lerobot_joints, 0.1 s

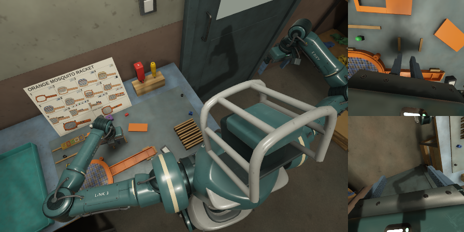R joints 126 74 -99 103 -74 113 -149, 382 -398 325, 0 0 -100, 0 100 0, 110. L joints 70 86 -82 118 -97 79 32, 348 394 79, 0 -1 -100, 0 -100 1, 22. Torso joints 380. Base. Camera -31 244 989, 42 -17 -89, -32 -95 3
{"right_j1.pos": 125.6, "right_j2.pos": 74.3, "right_j3.pos": -98.7, "right_j4.pos": 102.6, "right_j5.pos": -74.5, "right_j6.pos": 112.7, "right_j7.pos": -149.3, "right_grip.pos": 100, "left_j1.pos": 69.7, "left_j2.pos": 86.1, "left_j3.pos": -82.3, "left_j4.pos": 118.2, "left_j5.pos": -96.9, "left_j6.pos": 79.5, "left_j7.pos": 32.4, "left_grip.pos": 20, "t1.pos": 380.0, "forward.pos": 0.0, "left.pos": 0.0, "turn_left.pos": 0.0}

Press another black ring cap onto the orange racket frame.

{"right_j1.pos": 125.5, "right_j2.pos": 74.3, "right_j3.pos": -98.7, "right_j4.pos": 102.6, "right_j5.pos": -74.5, "right_j6.pos": 112.7, "right_j7.pos": -149.4, "right_grip.pos": 100, "left_j1.pos": 70.3, "left_j2.pos": 81.0, "left_j3.pos": -81.1, "left_j4.pos": 118.6, "left_j5.pos": -97.5, "left_j6.pos": 82.1, "left_j7.pos": 38.1, "left_grip.pos": 25, "t1.pos": 380.0, "forward.pos": 0.0, "left.pos": 0.0, "turn_left.pos": 0.0}
